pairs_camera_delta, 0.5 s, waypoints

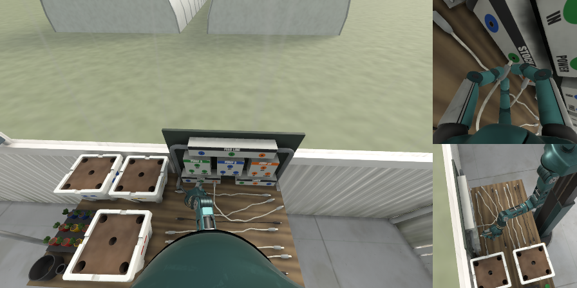R -95 254 859, 10 -10 99, 91 -40 -13, 17, tips 0 -11 153, 19 11 152, -16 9 153. Base. Camera 1652, 0 -67 -74

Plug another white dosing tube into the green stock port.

position x=+0 y=-1 z=+5 rotation rx=-0.1 ry=+0.2 rz=+0.1 grip=-15 thumb thumb_x=+0 thumb_y=+14 thumb_z=-7 index index_x=+0 index_y=+0 index_z=+0 middle middle_x=+16 middle_y=-10 middle_z=-8 | base forward=+0 left=+0 turn_left=+0.0
